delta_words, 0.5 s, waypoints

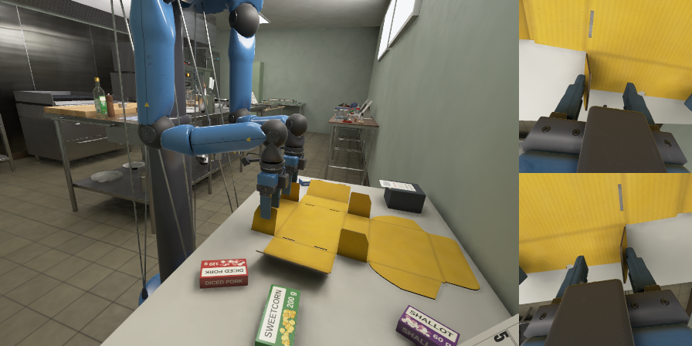R 49 336 669, 3 100 6, -41 6 -91, 60. L 124 336 837, -2 100 -6, -41 -6 -91, 60. Base. Camera 400, 2 32 95, 100 -5 0

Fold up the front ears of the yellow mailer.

R right 8 down 48 away 18 tipaway 0 close 1 L left 8 down 48 near 17 tipaway 0 close 1 B500500500
